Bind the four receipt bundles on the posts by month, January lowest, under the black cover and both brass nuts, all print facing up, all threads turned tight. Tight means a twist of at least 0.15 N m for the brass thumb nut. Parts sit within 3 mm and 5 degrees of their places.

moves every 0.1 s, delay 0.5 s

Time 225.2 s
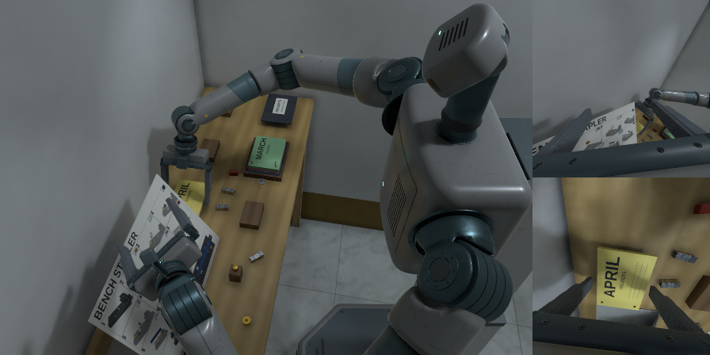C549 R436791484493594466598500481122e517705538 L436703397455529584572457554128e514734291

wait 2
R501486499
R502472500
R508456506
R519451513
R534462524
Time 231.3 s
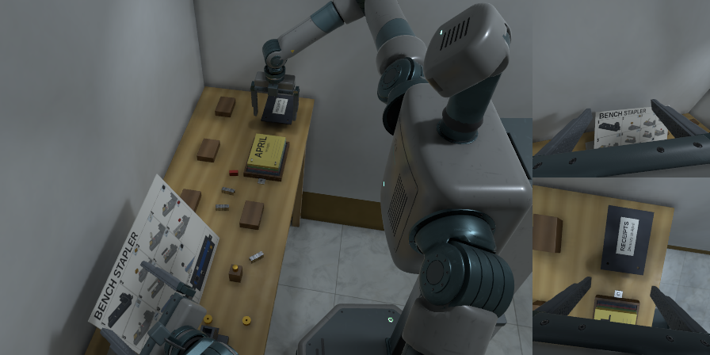C549 R506780574502600509598500481128e576665568 L433704353428533562547457577128e537731268

hold
L501499498
hold
hold
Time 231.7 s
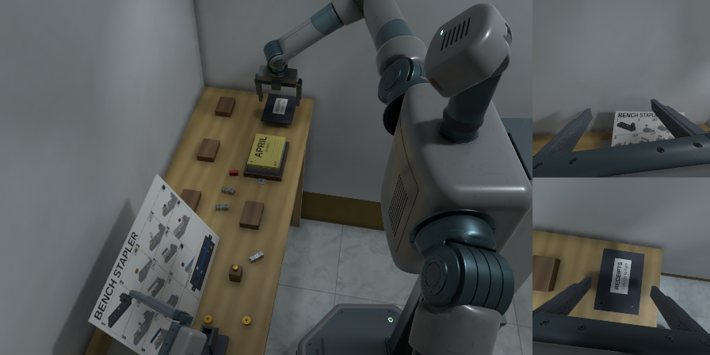C549 R510781594506595531598500481128e575667568 L433703337420530552538457582128e546730264

hold
L502499499
L503499498
hold
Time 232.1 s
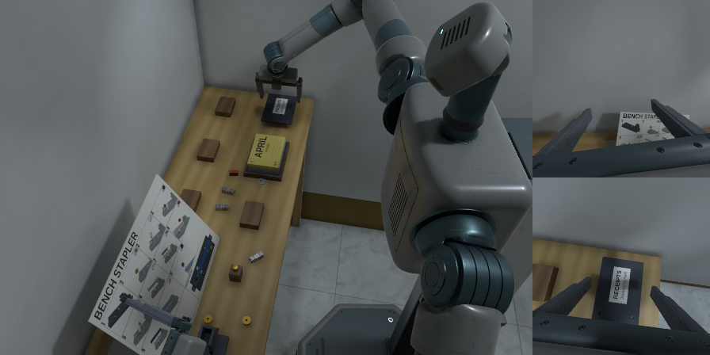C549 R511781598507593536598500481128e574667568 L432703335419530550535457583128e547730263

hold
hold
L501499499
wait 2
R501508499
R500518499
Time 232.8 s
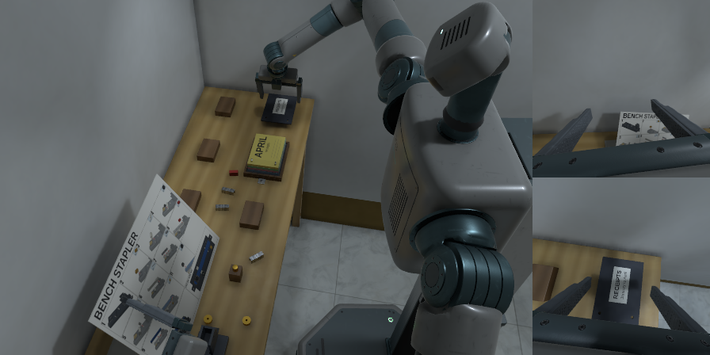C549 R511781598507593536598500481128e574667568 L433703334419530550536457583128e548729262

R500523498
R499522498
R500518499
R501516499
R502510499
hold
R501500499
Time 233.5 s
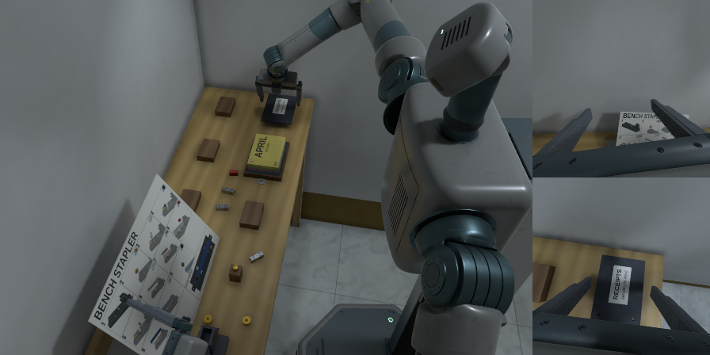C549 R511786597507593535598500481128e573670568 L433703334419530550536457583128e548729262

R500499499500500500481
hold
hold
hold
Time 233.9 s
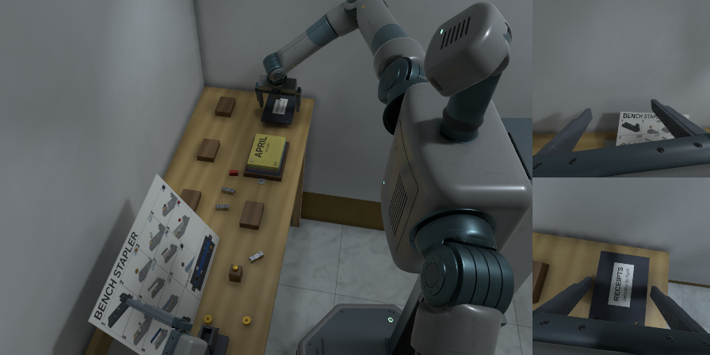C549 R511792597507593536598500481128e571674567 L433703334419530550535457583128e548729262

hold
hold
R501487499
R501474498
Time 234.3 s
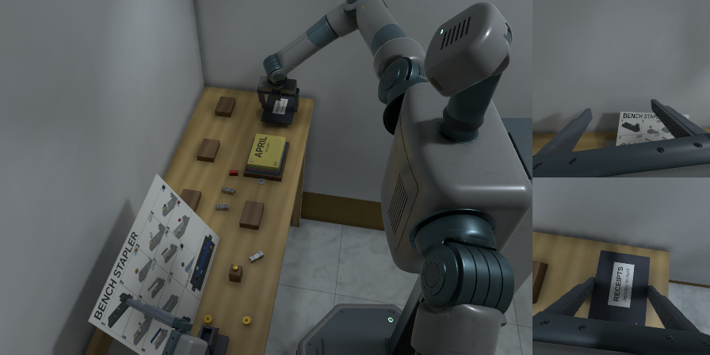C549 R511793597507593536598500481113e571674567 L433703334419530550536457583128e548729262

R500458493
R498451483
R495460466
R492476451
R489491440
R488498436
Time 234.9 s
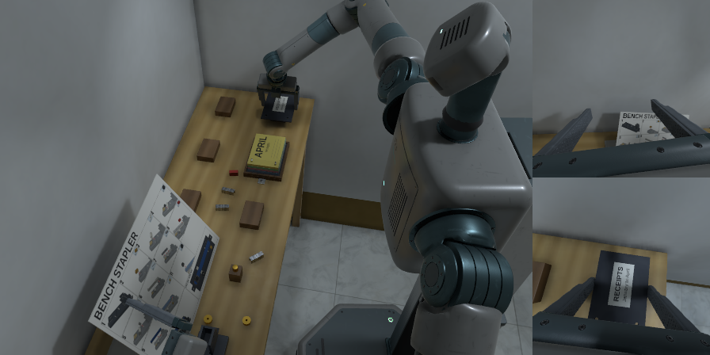C549 R510788597507593536598500481114e572673568 L433703334419530550535457583128e548729262

R488500436
R488500436e480520498
R488500436e476523496
R488500435
